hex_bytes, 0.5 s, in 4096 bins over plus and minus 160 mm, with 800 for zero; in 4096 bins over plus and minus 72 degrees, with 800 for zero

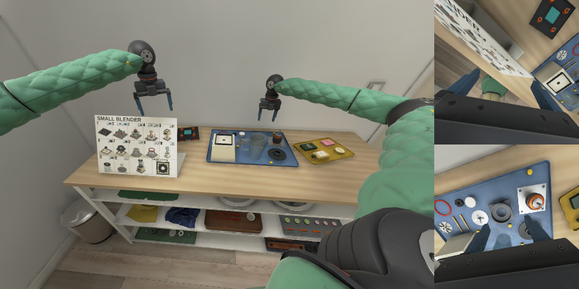R 301 423 796, -1 100 1, 99 1 -13, 74. L -266 274 599, 0 100 0, 91 0 42, 110. Base. Camera 595, 0 62 79, 100 0 0

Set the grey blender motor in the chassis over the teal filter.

7EEC8F94C8027F68595407F98077FB800800800000800800800
